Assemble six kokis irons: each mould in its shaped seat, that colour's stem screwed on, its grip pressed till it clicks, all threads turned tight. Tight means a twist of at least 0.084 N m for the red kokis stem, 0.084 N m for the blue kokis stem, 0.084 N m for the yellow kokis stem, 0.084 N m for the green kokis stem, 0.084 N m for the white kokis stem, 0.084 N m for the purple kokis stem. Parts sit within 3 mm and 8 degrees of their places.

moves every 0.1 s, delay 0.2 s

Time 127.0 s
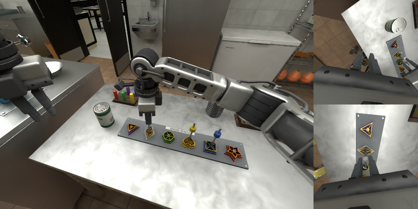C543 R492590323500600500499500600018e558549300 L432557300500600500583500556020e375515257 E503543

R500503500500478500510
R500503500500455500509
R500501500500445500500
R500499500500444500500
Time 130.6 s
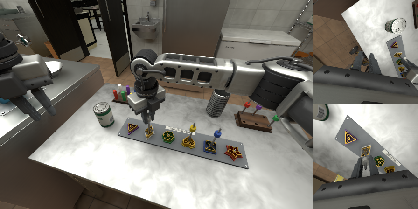C543 R492590323500600500585500552018e561536302 L432557300500600500583500556020e375515257 E503543

R500500500500556500500e501507499
R500500500500556500500
R500500500500557500500
R500500500500557500500
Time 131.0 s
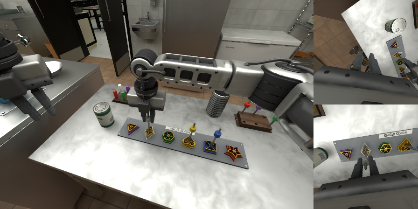C543 R492590323500600500596500472018e560537302 L432557300500600500583500556020e375515257 E503543

R500500500500557500500
R500500500500557500500
R500500500500556500500
R500500500500556500500
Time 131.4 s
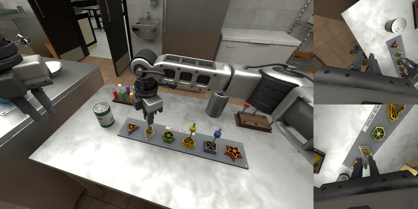C543 R492590323500600500543500410018e560539302 L432557300500600500583500556020e375515257 E503543

R500500500500557500500
R500500500500557500500
R500500500500557500500
R500500500500556500500
